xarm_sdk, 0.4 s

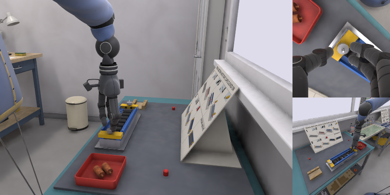R 603 -181 110, 0 0 -100, -36 93 0, 31, tips 0 -28 177, 15 26 178, -15 26 178. Base. Camera 665 -941 442, 8 95 -30, 100 -8 1
arm.set_servo_cartesian([603.3, -181.1, 109.9, 180.0, 0.2, -159.0])
arm.set_gripper_position(175)
arm.move_thumb(0.0, -27.5, 176.5)
arm.move_index(15.2, 26.4, 177.8)
arm.move_middle(-15.2, 26.4, 178.3)
base.move(0.0, 0.0, 0.0)

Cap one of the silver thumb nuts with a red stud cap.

arm.set_servo_cartesian([643.1, -221.6, 132.6, 180.0, 0.0, -159.0])
arm.set_gripper_position(176)
arm.move_thumb(0.0, -27.2, 176.6)
arm.move_index(15.2, 26.2, 177.9)
arm.move_middle(-15.2, 26.1, 178.4)
